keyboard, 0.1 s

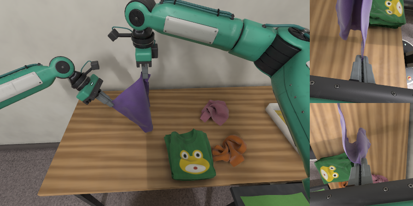R -35 320 457, 0 100 8, -5 -8 100, 2. L -181 437 422, 63 77 -4, -5 -1 -100, 2. Base. Head -3 46. Camera 1432, 0 72 70, 100 0 0

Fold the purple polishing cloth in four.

R> a1 f5 s1 x1 L> a6 r5 w3 q1 j3 x2
